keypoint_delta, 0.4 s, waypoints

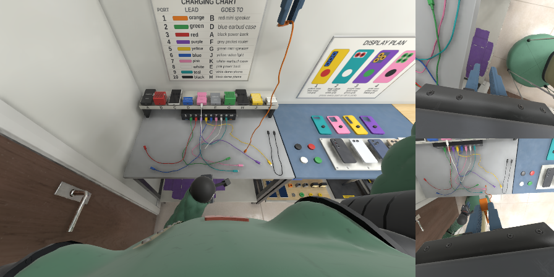R 194 118 448, 0 100 4, 98 0 17, 15. L 10 706 211, 13 94 30, 6 30 -95, 21. Base. Head -9 54. Camera 1551, 0 82 58, 100 0 0

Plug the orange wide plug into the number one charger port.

R500500500514500502485500497 L500500500 B500500500 E504499
